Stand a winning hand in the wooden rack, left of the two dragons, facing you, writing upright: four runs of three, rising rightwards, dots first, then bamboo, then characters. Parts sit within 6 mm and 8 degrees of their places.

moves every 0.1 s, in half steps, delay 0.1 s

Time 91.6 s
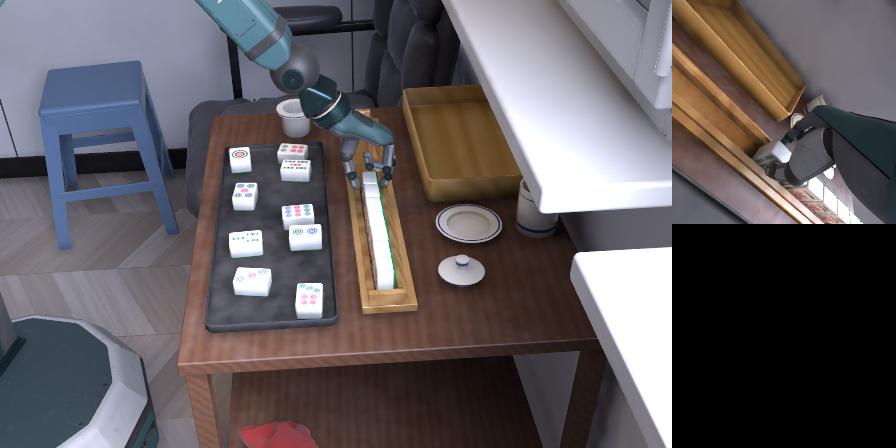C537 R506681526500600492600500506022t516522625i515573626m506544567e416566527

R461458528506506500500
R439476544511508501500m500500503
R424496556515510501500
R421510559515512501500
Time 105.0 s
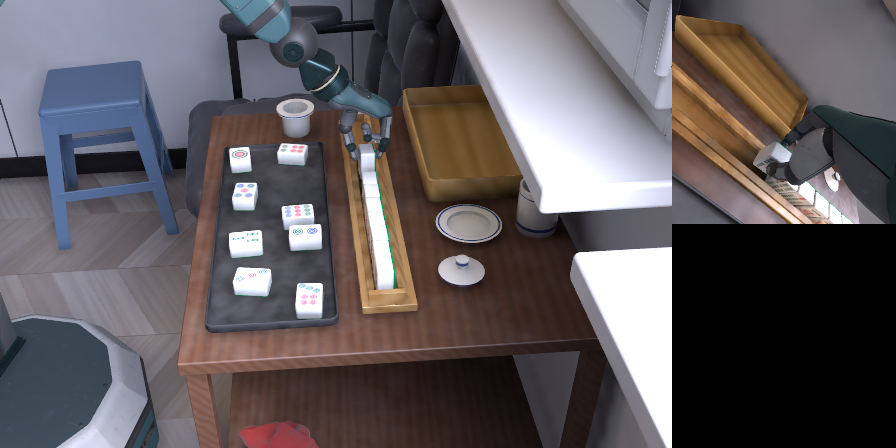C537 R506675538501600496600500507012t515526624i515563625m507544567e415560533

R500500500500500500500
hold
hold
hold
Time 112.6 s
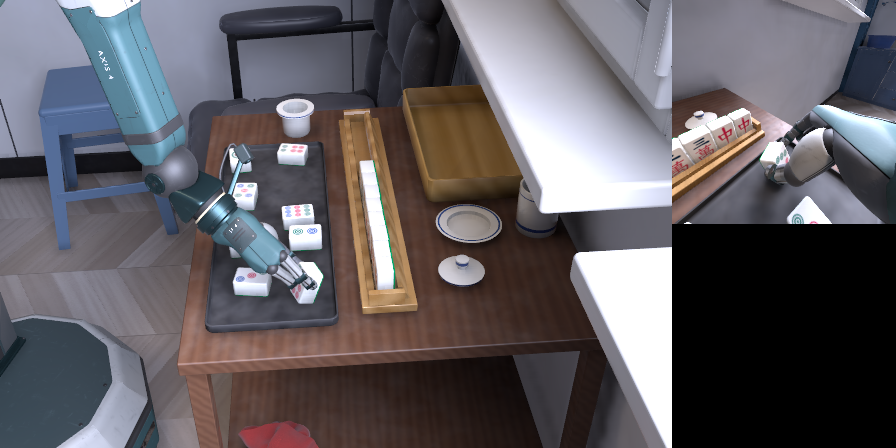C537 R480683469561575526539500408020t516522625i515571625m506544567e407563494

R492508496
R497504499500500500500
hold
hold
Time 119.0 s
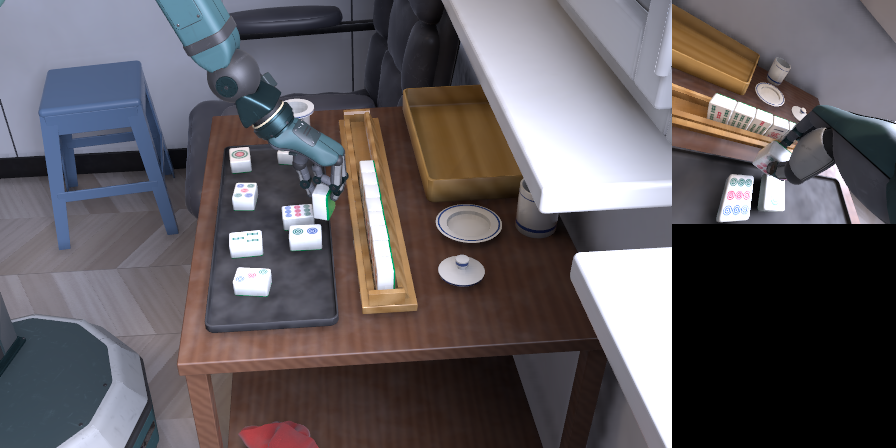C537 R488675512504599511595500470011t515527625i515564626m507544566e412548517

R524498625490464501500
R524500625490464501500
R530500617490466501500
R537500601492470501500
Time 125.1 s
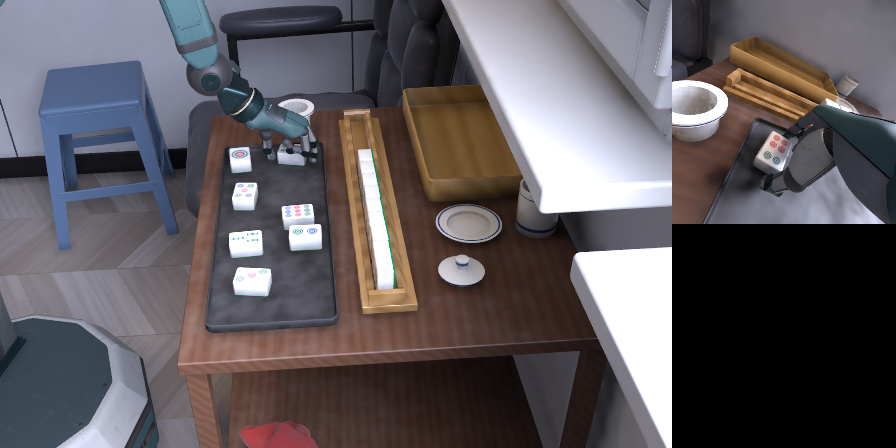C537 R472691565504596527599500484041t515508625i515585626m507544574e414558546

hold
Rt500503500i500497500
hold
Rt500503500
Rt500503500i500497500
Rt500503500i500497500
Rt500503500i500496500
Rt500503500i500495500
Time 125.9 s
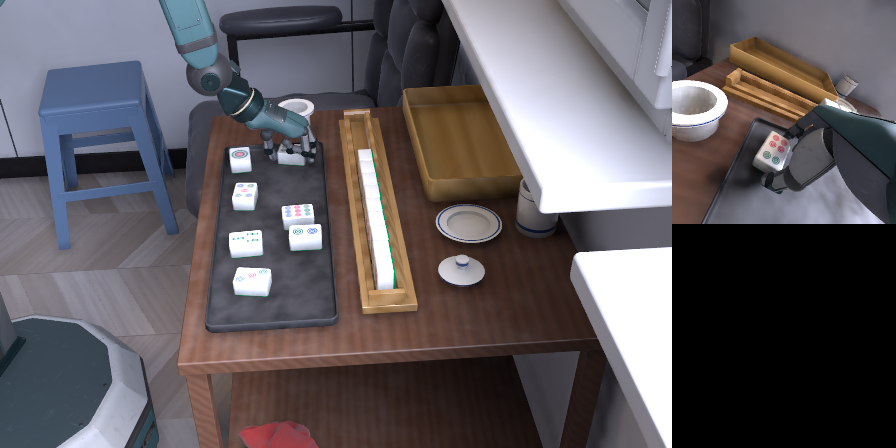C537 R472691564504596527599500484035t515512625i515581626m507544574e414558546

Rt500504500i500495500
Rt500499500i500498500
Rt500504499i500495499m500500499
R499502496509512497500t500505499i500494499m500500497
R499504490529532492500t500507499i500494499
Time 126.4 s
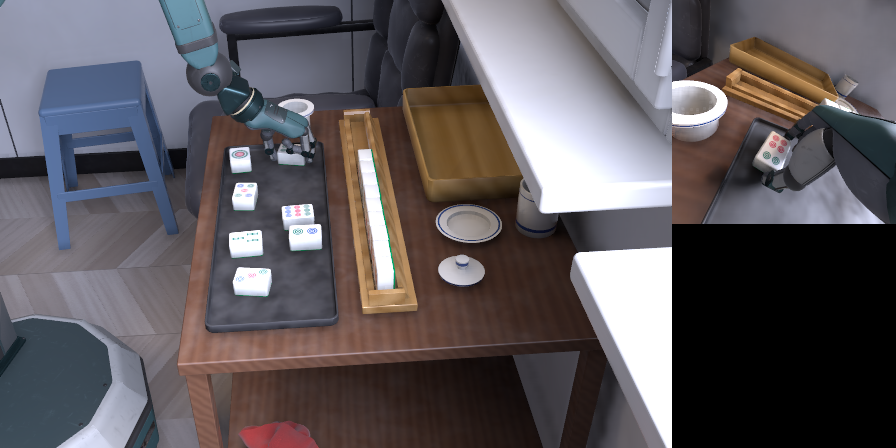C537 R472691564504596527599500484032t515513625i515578626m507544574e414558546

R497506486543546485500m500500497
R495508487552550478500m500500497
R497500491527526486500m500500497
R505482496480484509500m500500497
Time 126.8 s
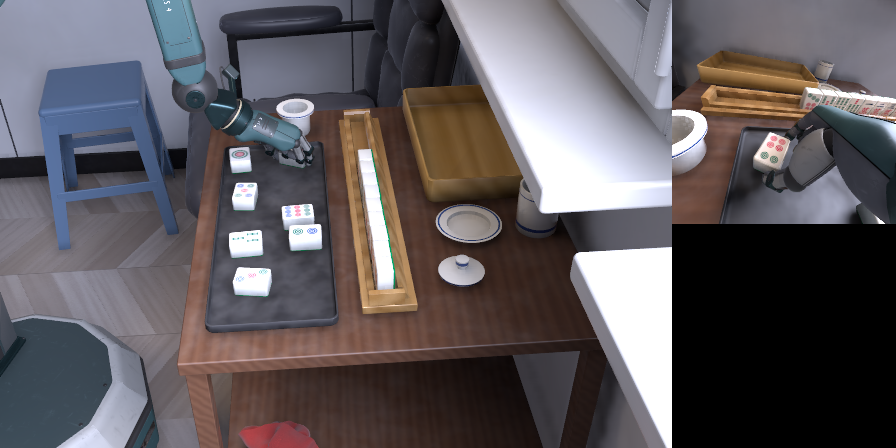C537 R472692563524585548590499457031t515514624i515577625m507544570e414563545

R513472502446450521500
R515474506436432518500
R511482509436426511500
R510486509440424504500
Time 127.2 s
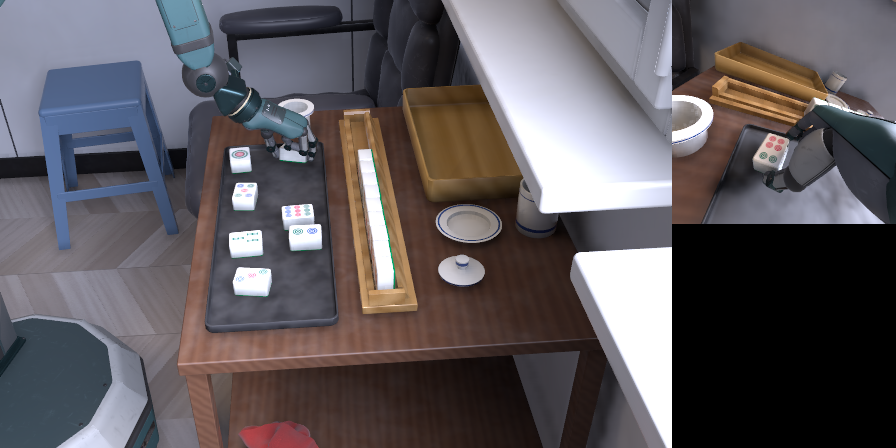C537 R473689562507596528598498482031t515514624i515577625m507544567e414556545

R506488513443422494500
R503494514444422485500
R501496515448424478500
R496502514449426469500
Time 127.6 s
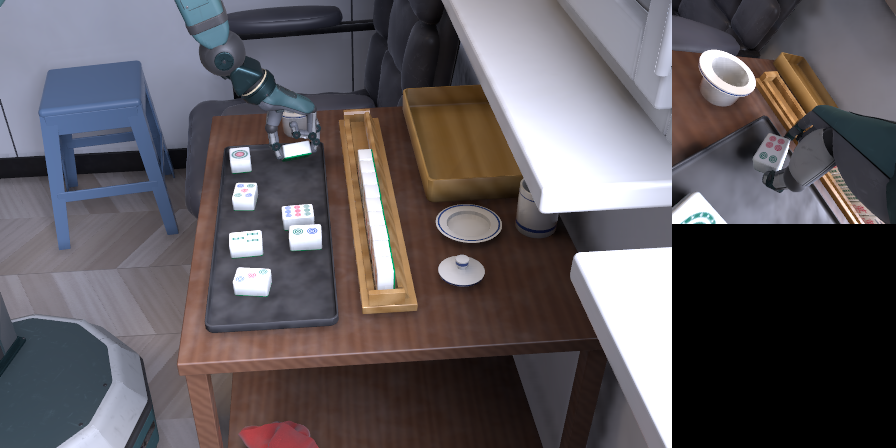C537 R475687563506599488593499537031t515514624i515577625m507544567e412553548

R491506511448430461500
R489512510449436450500
R485514512461452454500
R481514511478472472500
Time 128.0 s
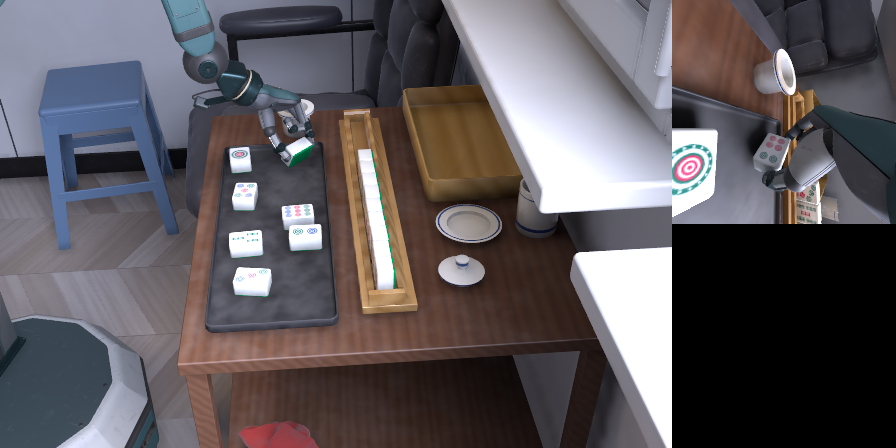C537 R475687565544583465563499578031t515514624i515577625m507544567e412557552

R484512508492488488500
hold
R498504501
hold
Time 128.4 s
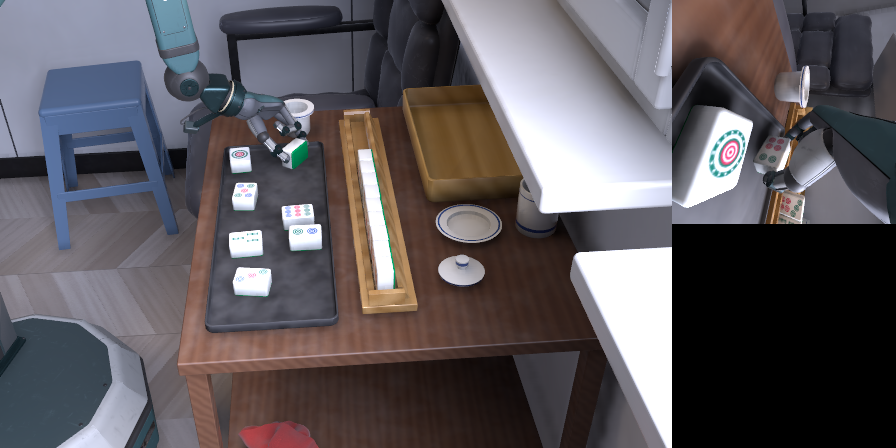C537 R473688566560572464552500585031t514514624i514577625m507544567e412561554

hold
Rt501503500i501497500
R500500500t501500500i500500501
Rt500498500i500502500
Rt500496500i500504500
Rt500494500i500507499m500500502
R500496500501500502500t501496500i500505499m500500504
R502476499505506507500t501499500m500500505
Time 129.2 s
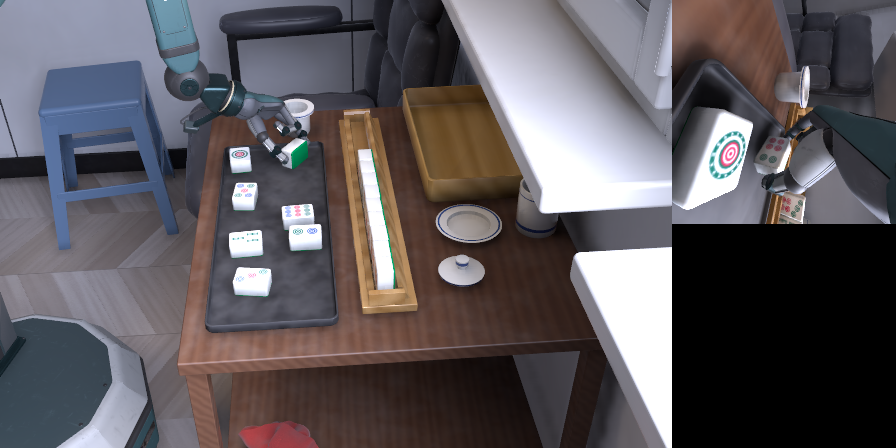C537 R473688566559572464552500585039t513509624i514583625m507544568e412561554

R503456497512512515500m500500505
R504458494523528530500t501501500
R508472493536544543500
R510486492545560546500
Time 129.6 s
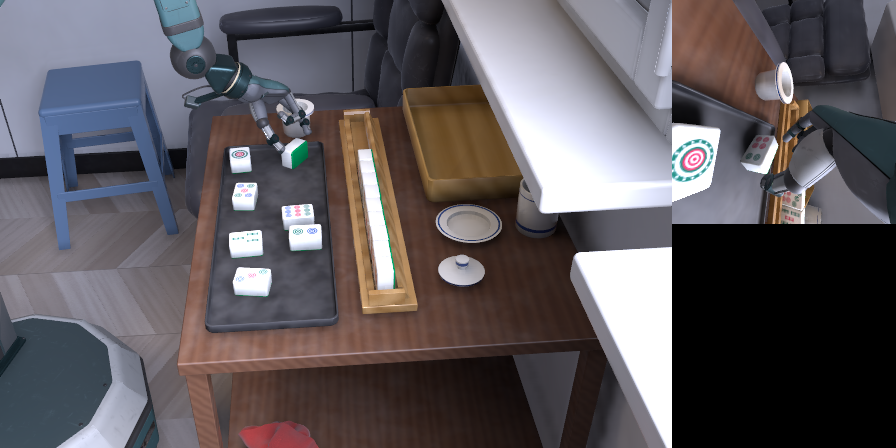C537 R473682566542584466564499577039t515509624i514584625m507544574e411553553

R509492489550568540500
R504496486552574533500i501500501
R504496486553578524500
R501498485556580515500
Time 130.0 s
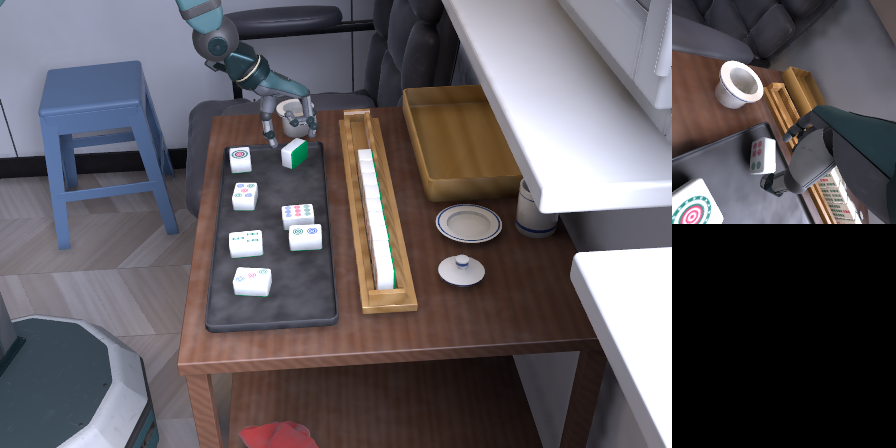C537 R472681564505599489593500537039t515509624i515585625m507544574e411548549

R498500482557580506500
R493502481559578499500
R490504482562574489500
R488508485565570480500
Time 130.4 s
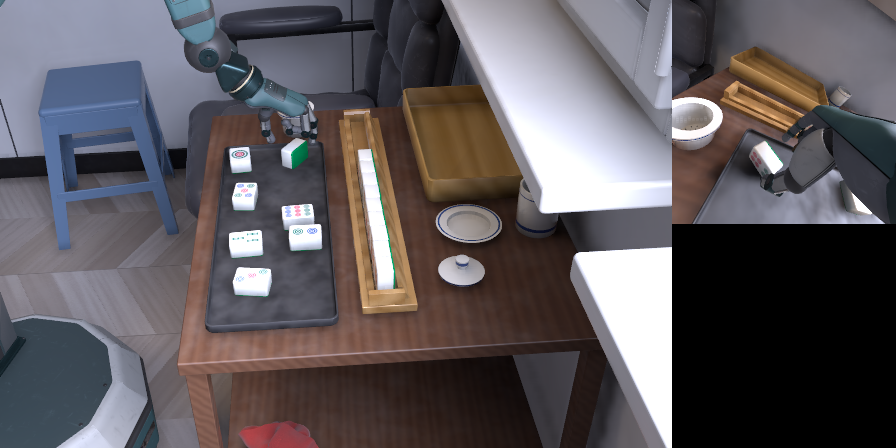C537 R472681563506596528598499481039t515509624i515585626m507544574e412548545

R487508486565560473500
R492504490542538479500
R496502495518514490500
hold
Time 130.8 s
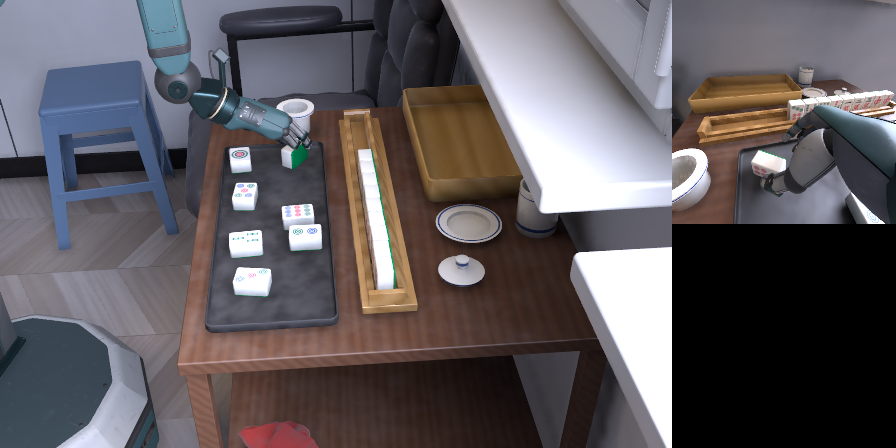C537 R471681561533577554585500448039t515509624i515585626m507544574e414555543

R500500500500500500500
R500500500
hold
R500502500t500506501i500495500
R498508501502500499500t500511501i500489500
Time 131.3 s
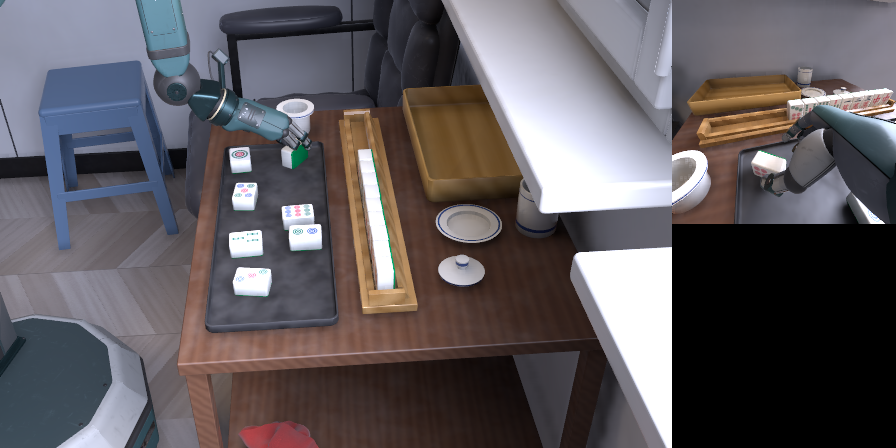C537 R471681561533577554585500448039t515510624i515584626m507544574e414556543

R496516501503502497500t500510500i500489500
R496524501t500503499i500497499
R500530500t500501500i500497500
R500534500t500501500i500496500
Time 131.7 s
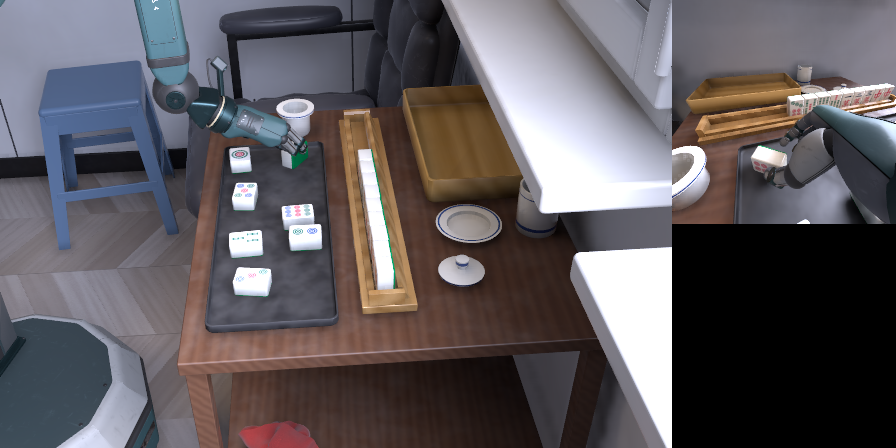C537 R471685562535576555585500447025t515519624i515575625m507544574e414559544

R499532498t500504499i500493499m500500497
R499520498t500502500i500498500m499500500
Ri500502500m500500501
Rm500500502
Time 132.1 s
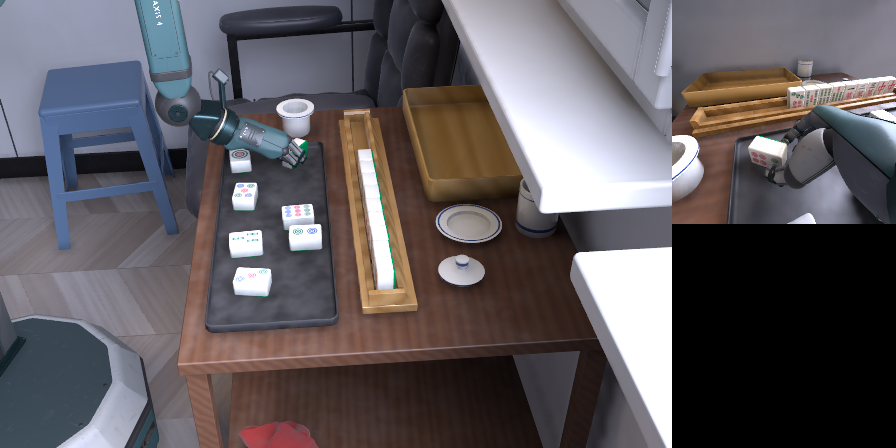C537 R471690562535576555585500447020t515521624i515570625m506544573e415565544

hold
Rt500505500i500495500
Rt500506500i500495500
Ri500495500
Rt500505500i500495500
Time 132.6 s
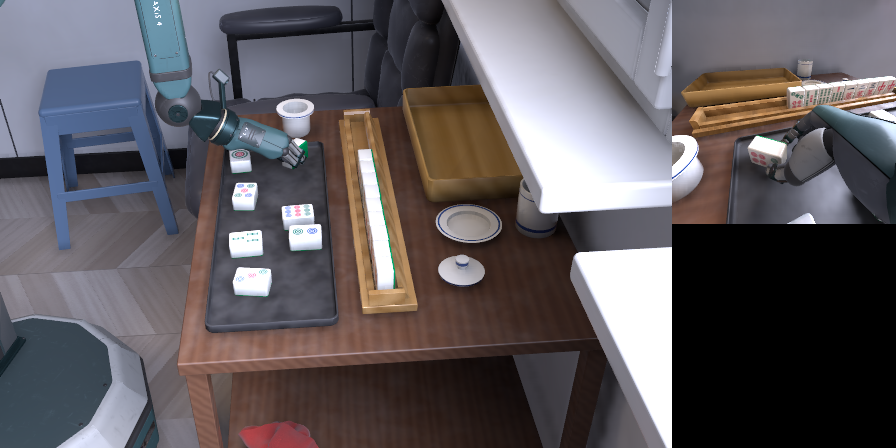C537 R471690561535576555585500447015t515525624i516568625m506544574e415565544

Rt500505500i500495500
Rt500502500i500495500
Rt500503499i500497499
Rt500505498i500495498m500500497
R500498500495496504500
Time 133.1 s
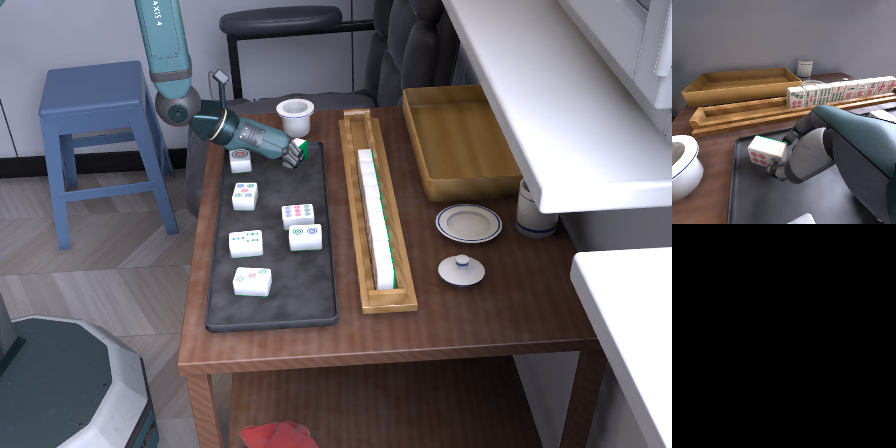C537 R471690561535576555585500447012t515527625i515565626m506544574e415565544

R507484502471478514500t501507499i501494499m500500497
R514468504447454525500m500500497
R518464504434438525500m500500497
R517472507434430518500
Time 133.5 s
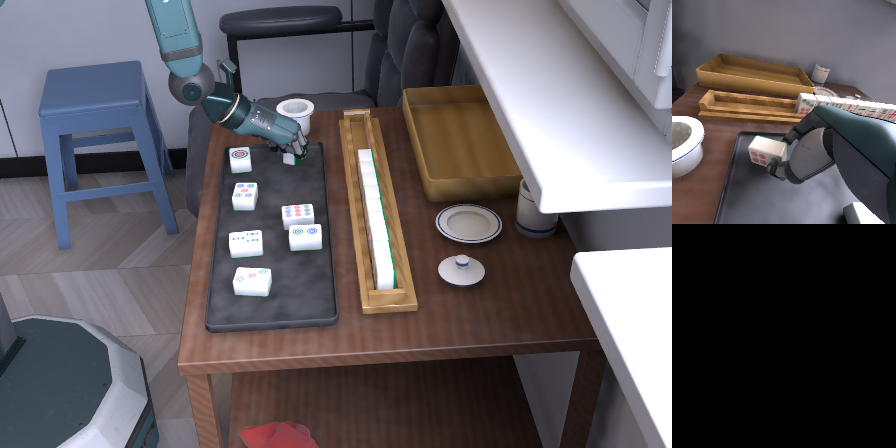C537 R472687561515591539594499466011t515528625i515565626m507544570e414558544

R514480510439426508500m500500497
R513484513441424501500
R510488516444422492500
R506492517446422485500
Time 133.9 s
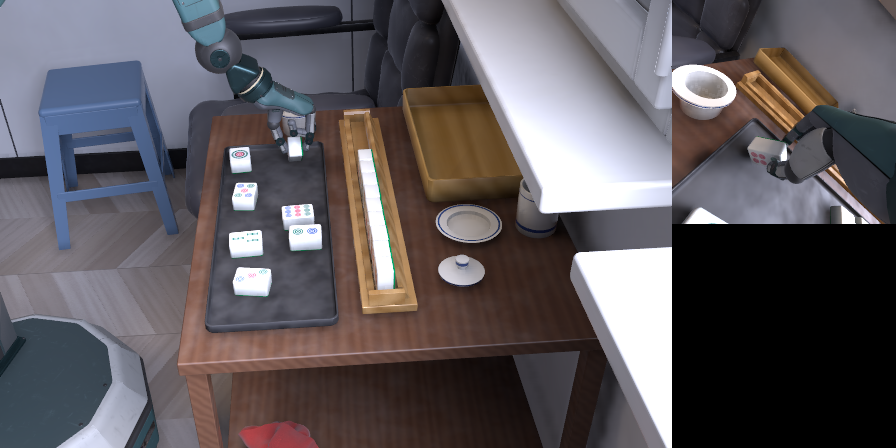C537 R474684562501600499598499520011t515528625i515565626m507544567e412550546

R500498517447424476500
R495502516448426467500
R491508516450432460500
R486512515456444458500
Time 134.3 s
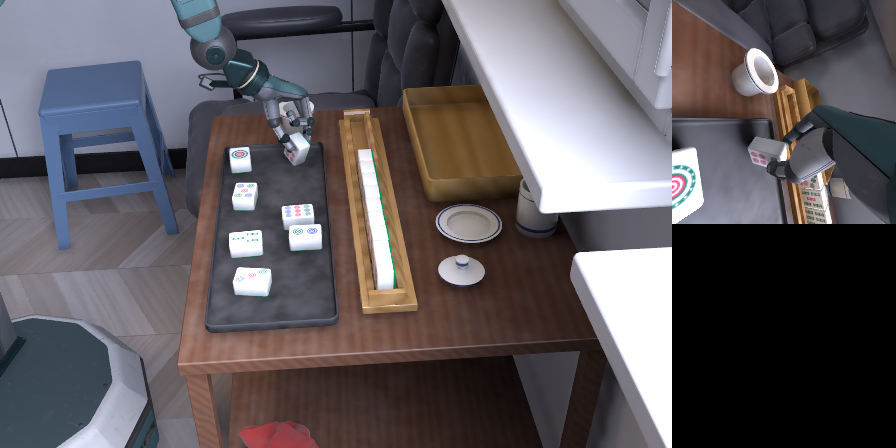C537 R475683564529591470574499568011t516528625i516565626m507544566e411551550

R482514515473466471500
R483514512493488492500
R493508505517516518500
R504502501534540537500
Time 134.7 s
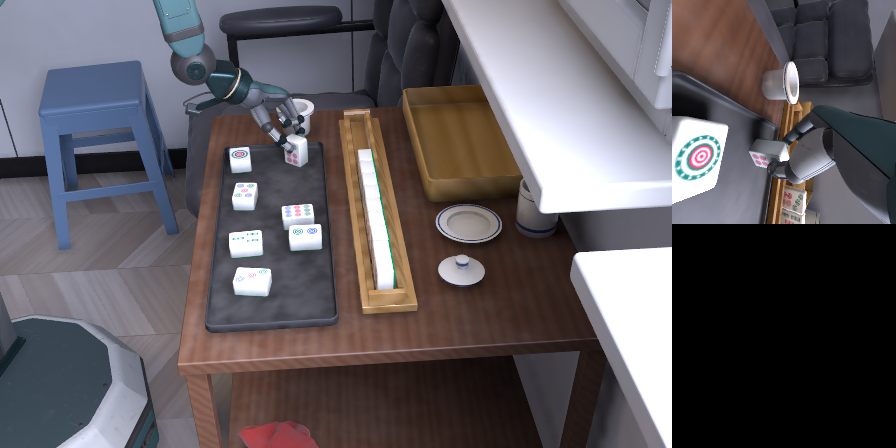C537 R473685566549580465559500581011t515528625i515565626m507544566e412555553

R509498497542556543500
R509496495545562537500
R508498493546564529500
R506498492546566522500
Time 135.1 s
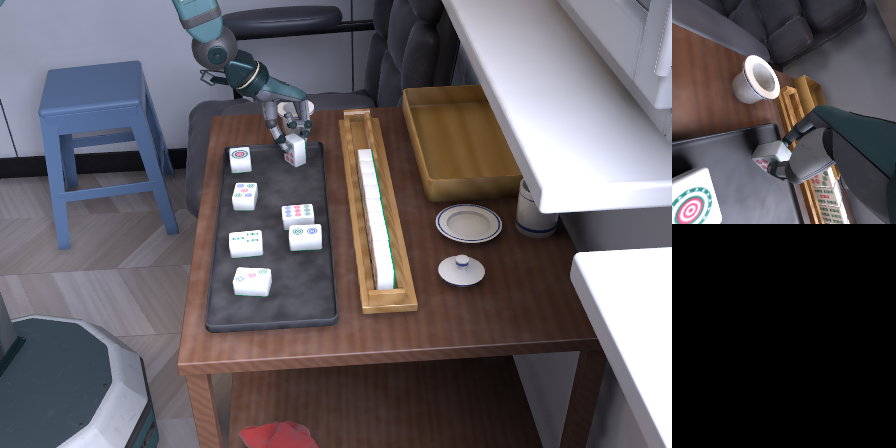C537 R473685566513597480586499552011t515528625i515565626m507544566e411552551

R503500490546566516500
R502500489548568509500
R500502487548568505500
R499496490546562499500
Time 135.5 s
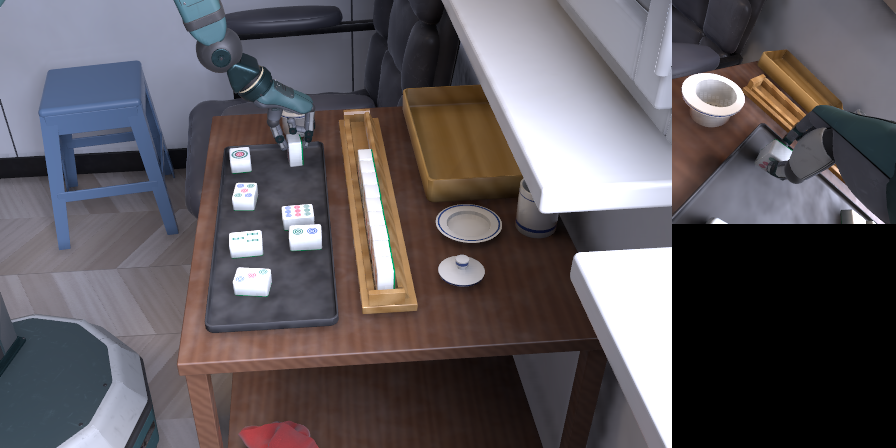C537 R473685565500599511600499506011t515528625i516565626m507544566e412552548

R506470492529538498500
R518442492508512499500
R547446488492492501500
R573470483482484502500
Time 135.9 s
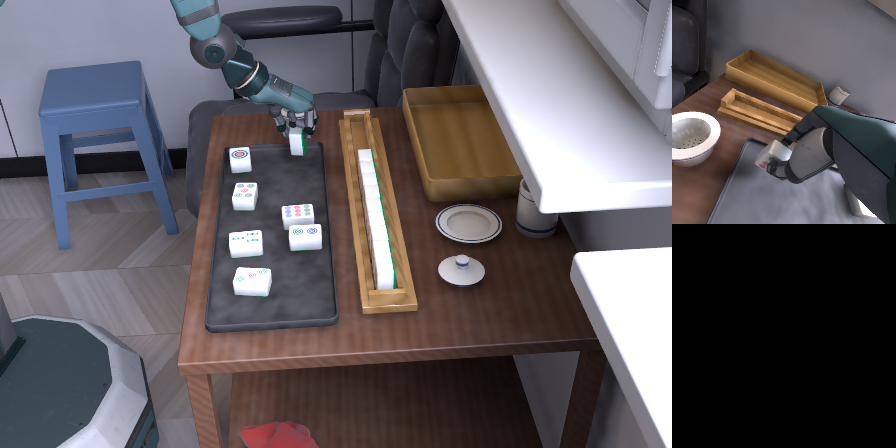C537 R476678564504596527599500484011t515528625i516565626m507544566e412548546

R592490479478480503500
R600494476477478502500
R601496474477476500500
R595496476480478498500
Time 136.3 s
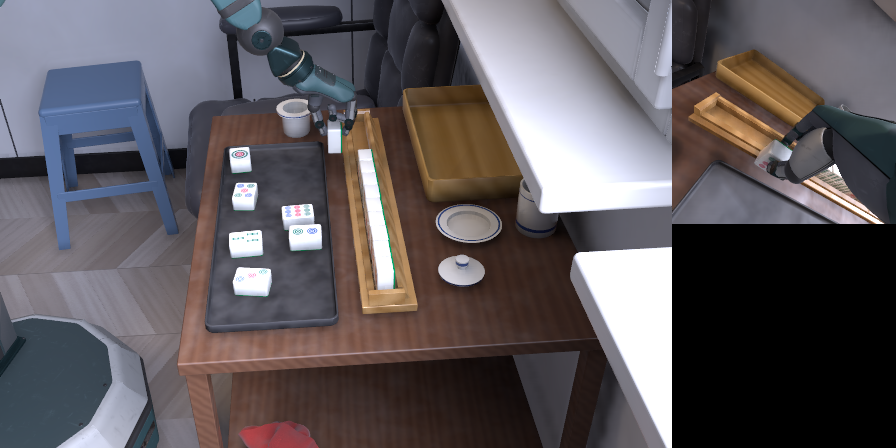C537 R495675560500599512600500498011t515528625i516565626m507544566e413552543

R562498483487486498500
hold
hold
hold
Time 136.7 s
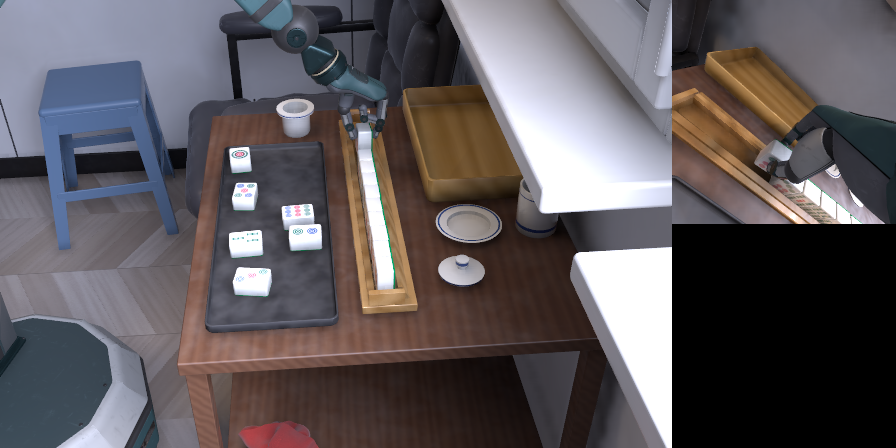C537 R505675557499600504600500507011t515528625i516565626m507544566e415561541

hold
hold
hold
R502510493502504499500
R502522489504508501500
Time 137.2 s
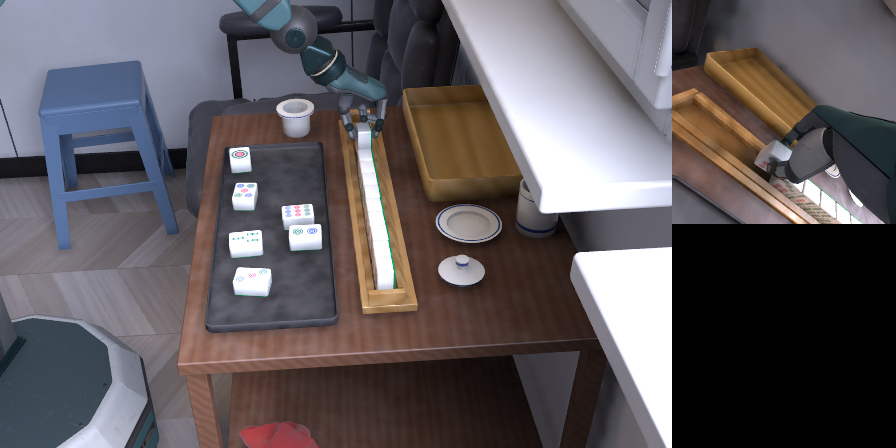C537 R505675557500600504600500507011t515528625i516565626m507544566e415561541

R502528487504510501500
R499524490504506501500
R499518492502504499500
R500516494
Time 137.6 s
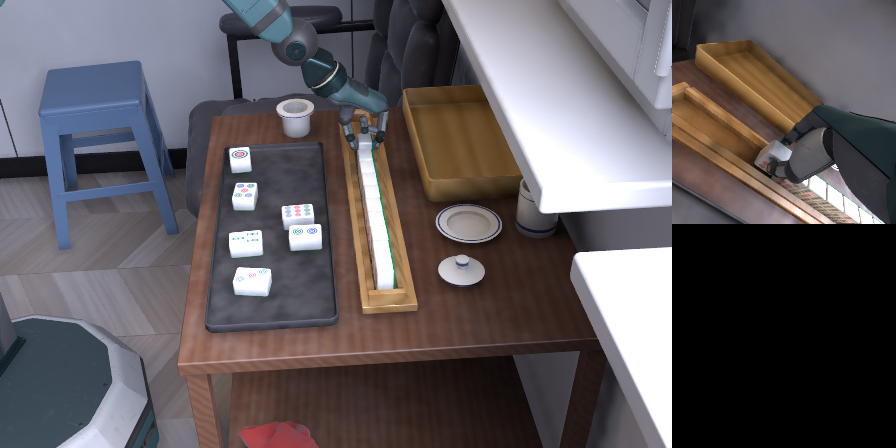C537 R505680555500600507600500502011t515528625i516565626m507544566e415565540

hold
R500502500
hold
Rt499506498
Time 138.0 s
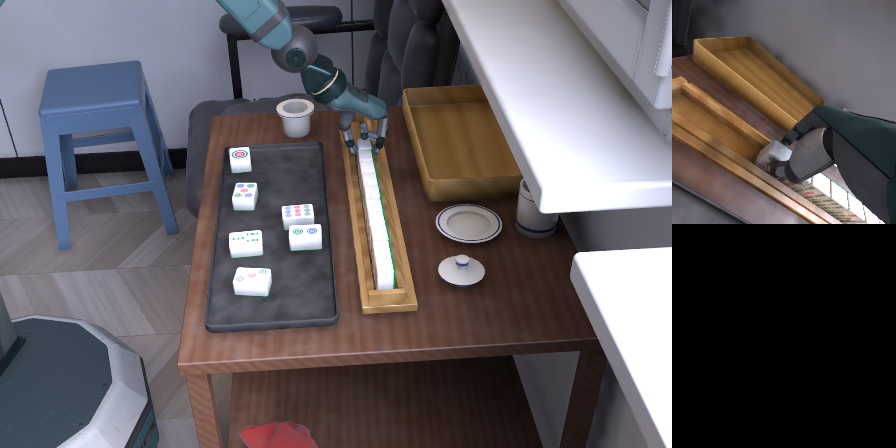C537 R505682554500600507600500501011t515528625i516565626m507544566e415567540

Rt499505499i500495499
Rt500502500i500498500
Rt500499500i500501500
R499498498t500497500i500503500
Rt500495500i500505500
Rt500487499i500514499m500500502
R500496500t500490500i500511500m500501504
R493474498m500500506
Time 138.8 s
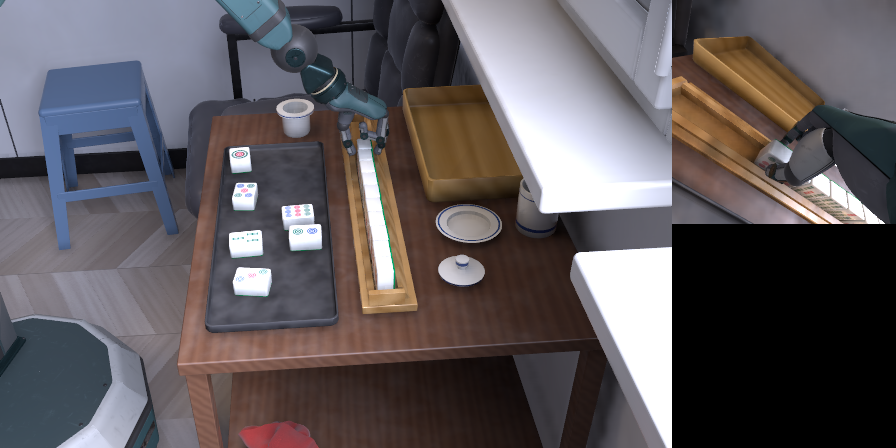C537 R505682554500600507600500501021t515522625i515572626m507544567e415567540

R478454493i500501500m500500505
R448456484m500499504
R419476475498502501500
R402492468
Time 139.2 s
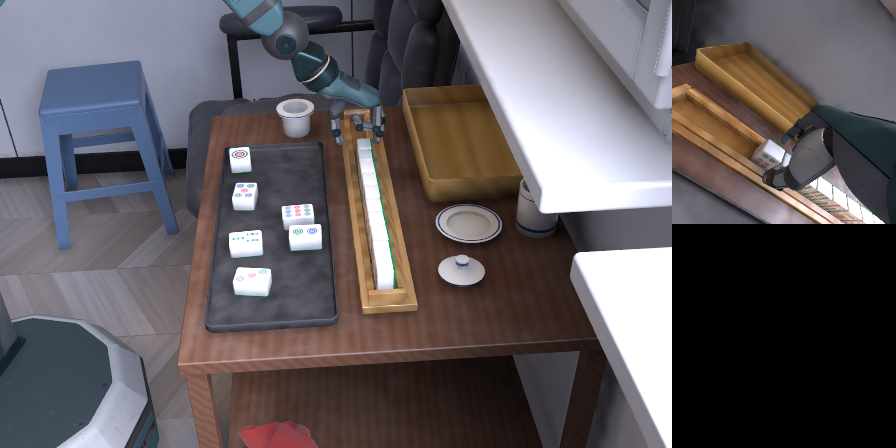C537 R500675552501600507600499501031t515515625i515578626m507544573e414556539

R395500464498502501500
R393508467499504503500
R396516468499504503500
R402526468
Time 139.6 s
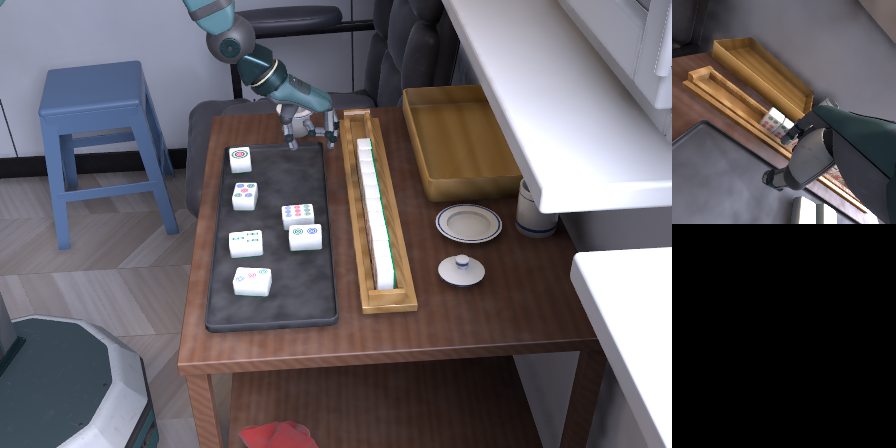C537 R480674545501600506600499499031t515515625i515578626m507543574e411543536

R407532469498502501500
R409538470499504503500
R416538472499504503500
R447524482
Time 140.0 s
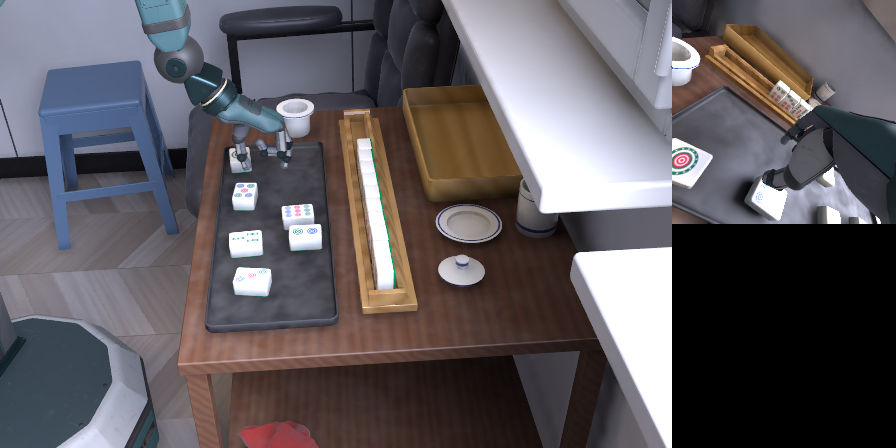C537 R460680539501600505600500496031t515515625i515578626m507543574e411542533

hold
R497502499
R502500499500500500500
hold
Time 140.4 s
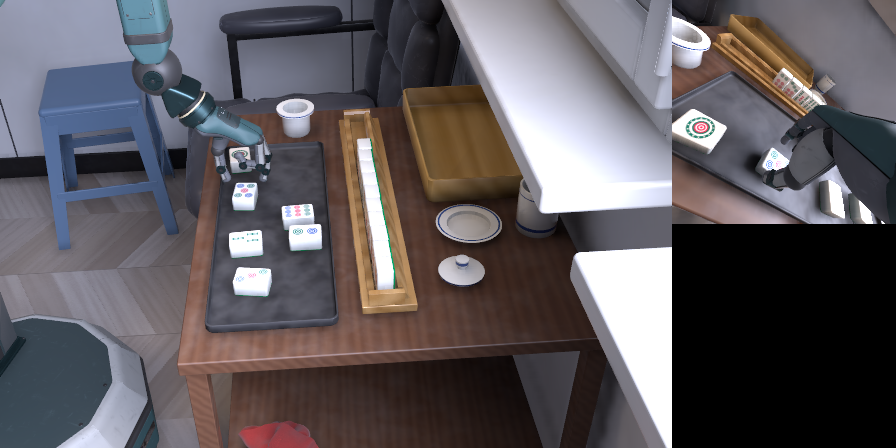C537 R453684537500600505600500495031t515515625i515578626m507543574e412544532

R500502500
R500514500
R500528500
R500536500
R500534500
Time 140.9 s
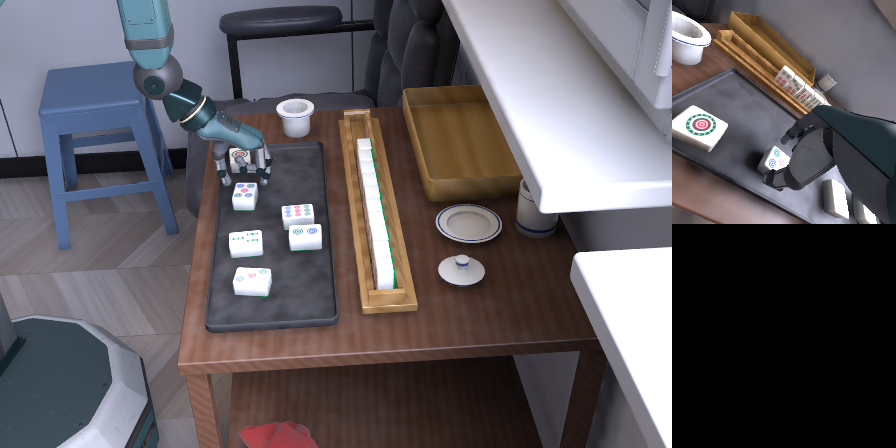C537 R453686537500600505600500495031t515515625i515578626m507543574e413547532

R499520498
R499508498
hold
R500500500
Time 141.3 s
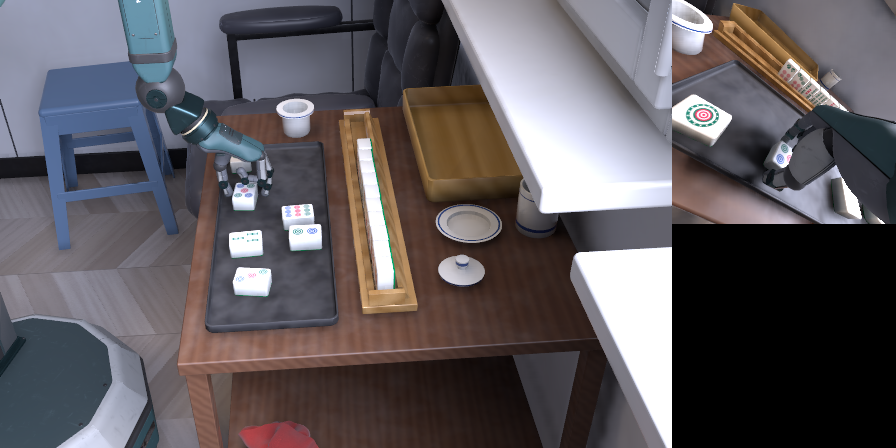C537 R453691536500600504600500495031t515515625i515578626m507543574e414551532

Rt500506500i500495500
hold
Ri500495500
Rt500505500i500494500
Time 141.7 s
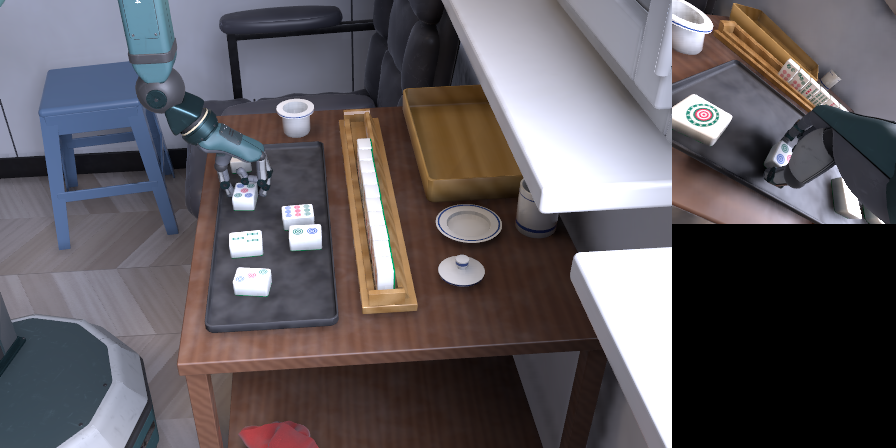C537 R453691536500600505600500495024t515520625i515574626m507543574e414551532

Rt500505500i500494500
Rt500502500i500494500
Rt500504499i500496499
Rt501506498i501495498m500500497
R501500502497496499500
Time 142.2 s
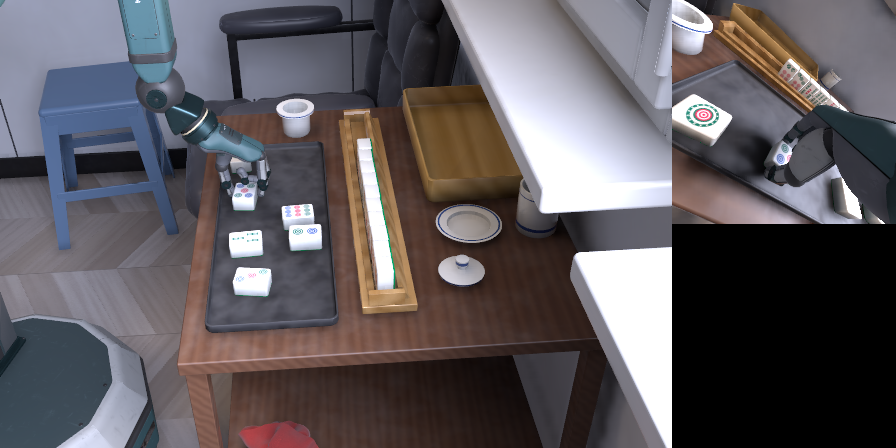C537 R453691536500600505600500495020t515521625i515571626m507543574e414551532

R506500511478466497500t501508499i501493499m500500497
R509502520456434494500t500508499m500500497
R508504525443418488500
R508504523440418479500m500500497
